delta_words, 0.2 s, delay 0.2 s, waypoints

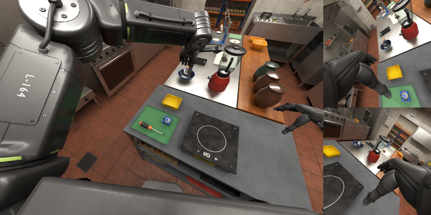R 460 355 221, -16 97 19, 24 -15 96, 81, tips 13 -10 103, 18 89 104, 3 90 105, -11 90 102, -24 88 86. L 122 279 445, 0 100 0, -10 0 -99, 81, tips 13 10 103, 18 -89 104, 3 -90 105, -11 -90 102, -24 -88 86. Base. Head 6 51. Camera 719, 0 78 62, 100 0 0

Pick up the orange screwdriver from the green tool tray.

R left 21 down 51 away 54 tipaway 14 cw 15 tipleft 20 L right 0 tipaway 0
